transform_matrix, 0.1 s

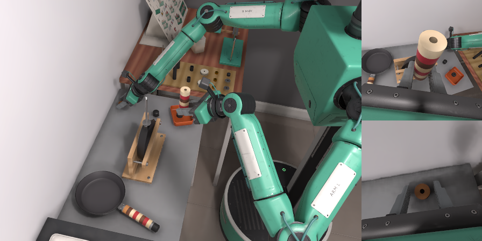R 817 -280 19, 62 -16 -76, -25 -97 0, 46. L 569 105 385, 66 -49 -57, -60 -80 1, 27. Base. Camera 660 837 1145, -8 -66 -74, -100 5 6
right matrix: 0.741 -0.245 0.625 0.817 -0.188 -0.969 -0.158 -0.280 0.645 0.000 -0.765 0.019; gripper: 0.046
left matrix: 0.461 -0.598 0.656 0.569 -0.338 -0.802 -0.493 0.105 0.820 0.006 -0.572 0.385; gripper: 0.027
base: 0.000 0.000 0.000

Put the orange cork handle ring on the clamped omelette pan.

right matrix: 0.742 -0.245 0.625 0.816 -0.187 -0.969 -0.158 -0.280 0.644 0.001 -0.765 0.019; gripper: 0.006
left matrix: 0.461 -0.598 0.656 0.568 -0.338 -0.802 -0.493 0.106 0.820 0.005 -0.572 0.385; gripper: 0.018
base: 0.000 0.000 0.001
